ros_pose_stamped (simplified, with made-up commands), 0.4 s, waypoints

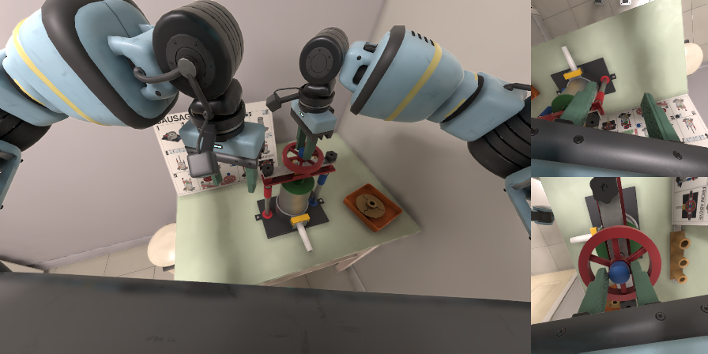R 510 -77 307, 0 0 -100, 93 37 0, 31. L 365 74 352, 0 -1 -100, 21 98 -1, 61. Base. Camera 160 4 616, 64 3 -77, 5 -100 0
right_pose: {position: {x: 0.5103, y: -0.0773, z: 0.3073}, orientation: {x: -0.563, y: -0.826, z: 0.001, w: 0.002}}
right_gripper: {position: 0.0311}
left_pose: {position: {x: 0.3648, y: 0.0740, z: 0.3518}, orientation: {x: -0.107, y: -0.994, z: 0.003, w: 0.001}}
left_gripper: {position: 0.0605}
base: {forward: 0.0000, left: 0.0000, turn_left: 0.000}

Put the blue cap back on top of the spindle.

right_pose: {position: {x: 0.5104, y: -0.0774, z: 0.3129}, orientation: {x: -0.563, y: -0.826, z: 0.002, w: 0.001}}
right_gripper: {position: 0.0452}
left_pose: {position: {x: 0.3649, y: 0.0740, z: 0.3515}, orientation: {x: -0.107, y: -0.994, z: 0.003, w: 0.001}}
base: {forward: 0.0000, left: -0.0002, turn_left: 0.000}
